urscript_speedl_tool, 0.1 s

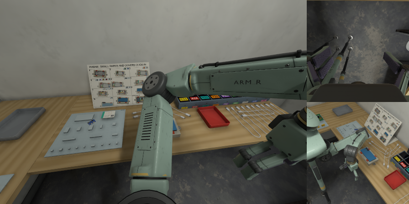R 278 292 114, 0 100 0, 99 0 14, 120. Base. Camera 518, 0 62 79, 100 0 0

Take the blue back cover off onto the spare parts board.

speedl(in_tool([0.027, -0.016, 0.010, 0.00, 0.00, -0.13]), a=5)
rq_move(0)
set_base([0.003, 0.002, 0.00])
